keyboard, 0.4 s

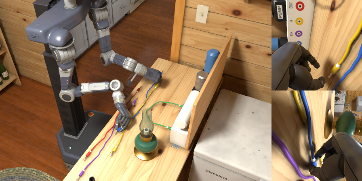R -96 1222 1004, -40 67 -63, 84 0 -54, 2, tips 15 33 124, 16 58 126, 6 44 71, -10 40 63, -21 39 56. L 125 1180 1353, 37 74 56, -83 0 55, 11, tips 15 -28 124, 15 -66 125, 7 -43 74, -10 -40 66, -22 -39 60. Base. Camera 1235, 0 68 73, 100 1 0

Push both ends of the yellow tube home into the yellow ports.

R> r2 x2 middle 0 0 -5 ring 0 1 -5 little -1 1 -3 L> x1
